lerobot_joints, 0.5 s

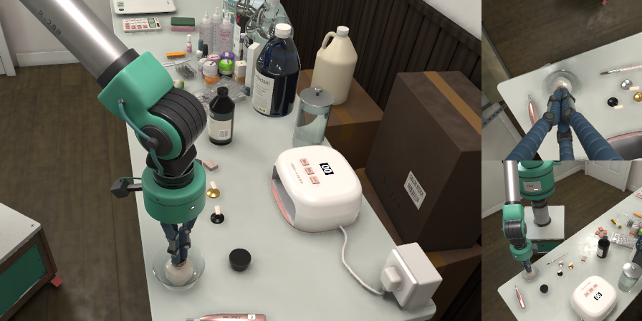R joints -5 47 24 59 0 50 -61, 927 73 72, 1 0 -100, -91 41 -1, 3. Torso joints 98. Camera 1222 -340 746, -31 69 -66, 89 46 6
{"j1.pos": -4.7, "j2.pos": 47.2, "j3.pos": 23.8, "j4.pos": 58.7, "j5.pos": -0.1, "j6.pos": 50.0, "j7.pos": -61.3, "grip.pos": 2, "t1.pos": 97.9}

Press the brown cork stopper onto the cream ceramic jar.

{"j1.pos": -4.7, "j2.pos": 48.2, "j3.pos": 24.4, "j4.pos": 58.6, "j5.pos": -0.1, "j6.pos": 48.7, "j7.pos": -61.3, "grip.pos": 2, "t1.pos": 97.5}
